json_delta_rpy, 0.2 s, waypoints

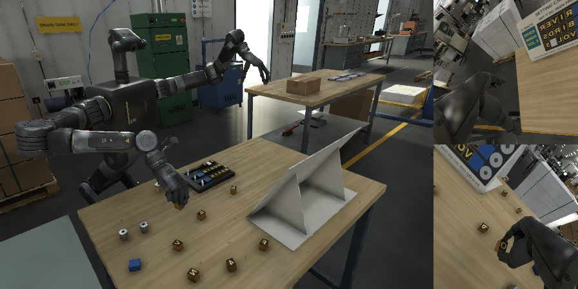R 529 -314 85, 0 0 -100, 99 -16 0, 11, tips 15 28 124, 16 64 125, 6 44 64, -10 41 57, -21 40 52. L 539 338 356, 0 0 -100, -100 1 0, 96, tips 15 12 123, 21 -106 124, 4 -106 125, -13 -107 122, -28 -104 102. Base. Camera 980 -852 612, -44 79 -42, 88 47 -4

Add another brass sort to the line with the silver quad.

{"right": {"position": {"x": -12.4, "y": 37.1, "z": 3.2}, "rotation": {"roll": 0.1, "pitch": 0.0, "yaw": 19.8}, "grip": 0.00, "thumb": {"thumb_x": 1.5, "thumb_y": 12.8, "thumb_z": -3.4}, "index": {"index_x": 1.4, "index_y": -11.6, "index_z": -3.5}, "middle": {"middle_x": 0.0, "middle_y": 1.0, "middle_z": -1.8}, "ring": {"ring_x": -1.0, "ring_y": 1.0, "ring_z": -0.9}, "little": {"little_x": 0.2, "little_y": 0.5, "little_z": -0.6}}, "left": {"position": {"x": 0.4, "y": -0.2, "z": 0.6}, "rotation": {"roll": -0.1, "pitch": -0.1, "yaw": 0.0}}, "base": {"forward": 0.1, "left": 0.0, "turn_left": 0.0}}
